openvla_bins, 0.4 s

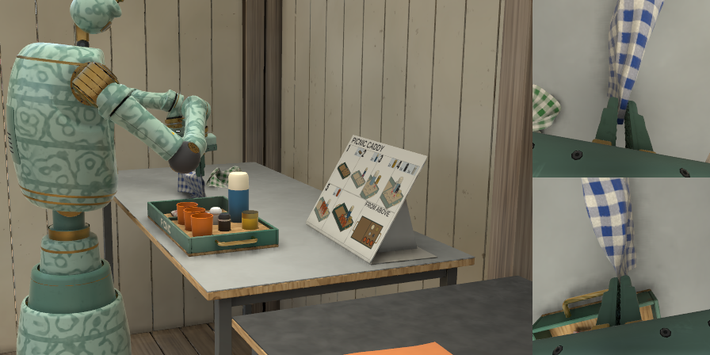R -215 -17 2417, 3 95 31, 92 -15 35, 2. L -306 -58 2635, 12 99 9, -92 14 -37, 11. Base. Camera 556, 0 -98 -19

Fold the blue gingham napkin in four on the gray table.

100 157 122 138 135 106 1 99 157 121 138 129 105 12 128 128 128
